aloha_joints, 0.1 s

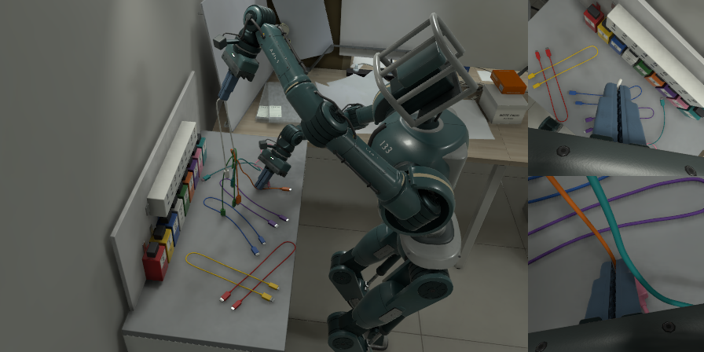R joints 26 45 -40 113 52 -58 0, 482 -142 22, 47 47 -75, 71 -71 -1, 3. L joints 128 -3 -86 40 87 -112 68, 551 55 499, 40 23 -89, 50 -86 0, 1. Torso joints 383. Base. Camera 313 1136 1175, 9 -75 -65, -99 -13 2
[2.238, -0.045, -1.507, 0.702, 1.512, -1.951, 1.193, 0.01, 0.449, 0.789, -0.707, 1.965, 0.901, -1.009, -0.001, 0.03, 0.383, 0.000, 0.000, 0.000]

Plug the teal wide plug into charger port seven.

[2.238, -0.046, -1.507, 0.700, 1.512, -1.952, 1.192, 0.00, 0.449, 0.789, -0.707, 1.964, 0.902, -1.009, -0.001, 0.06, 0.383, 0.000, 0.000, 0.000]
